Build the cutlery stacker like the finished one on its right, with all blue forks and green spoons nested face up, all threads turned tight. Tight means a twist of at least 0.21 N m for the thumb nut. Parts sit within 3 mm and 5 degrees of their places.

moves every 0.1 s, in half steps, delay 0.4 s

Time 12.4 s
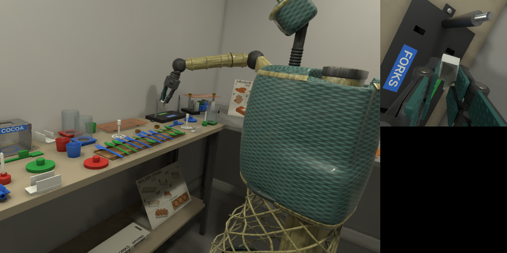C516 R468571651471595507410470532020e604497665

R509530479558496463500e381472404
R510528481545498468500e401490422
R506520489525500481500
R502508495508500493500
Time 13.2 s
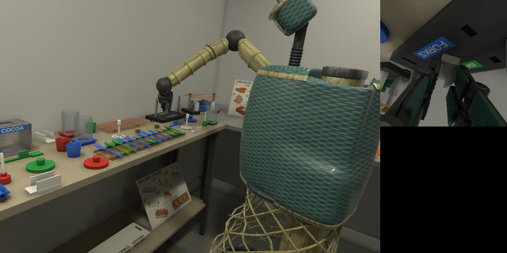C516 R472581642505565576400500507020e563474631

R500528500
R500532500
R500530500e489518505
R500518500e493514505
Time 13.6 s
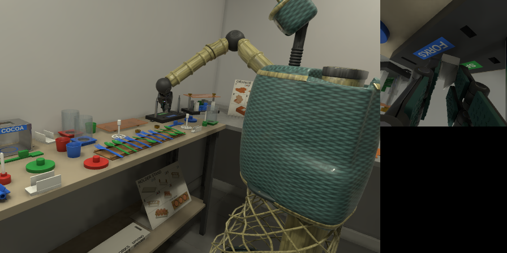C516 R472581642505565576400500507020e562474631

R500506500500500500512e499506503
hold
hold
R500498500500500500500
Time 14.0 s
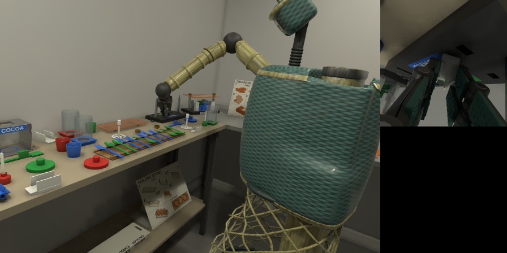C516 R472587642506565576400500507020e559477631

hold
hold
R500500500
R500502506
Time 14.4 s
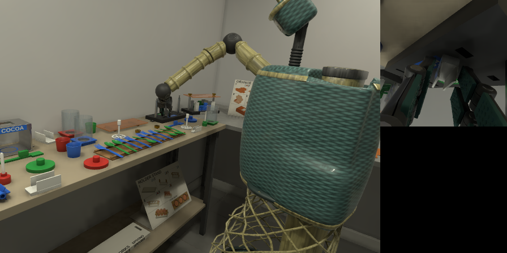C516 R472588642505565576400500507032e559478631

R501502513502498499500
hold
R501500502
hold
hold
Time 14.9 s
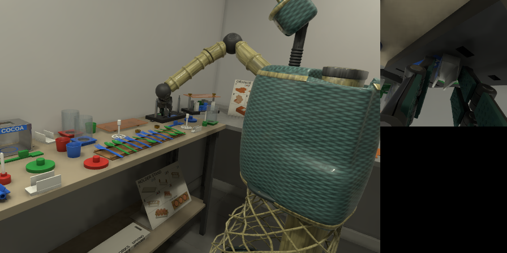C516 R472588643505565576400500507032e559478631

hold
hold
R500498500
hold
hold
R502500499
hold
R500500500501500502468
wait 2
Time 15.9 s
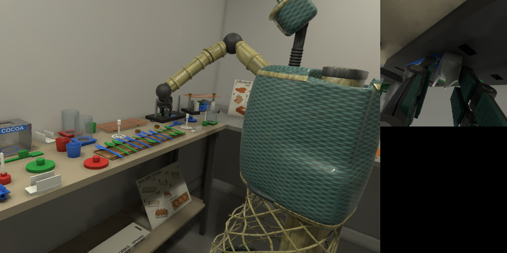C516 R472588644505564576400501506032e559478632

hold
hold
hold
hold
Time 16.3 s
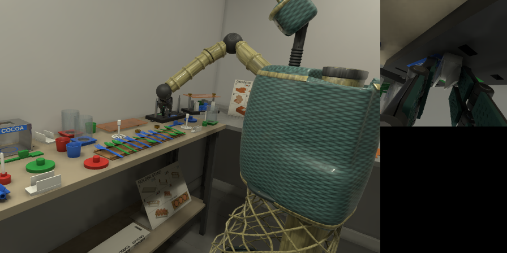C516 R472588644505564577400500506020e559478632

hold
R500496500498500501500
R498474501490500506500
R495452504476502516500
R493448509456504531500e592462540
R490460513437506541500e610452537
R487468512425508544500e610460537
R483470511420512541500e604482544
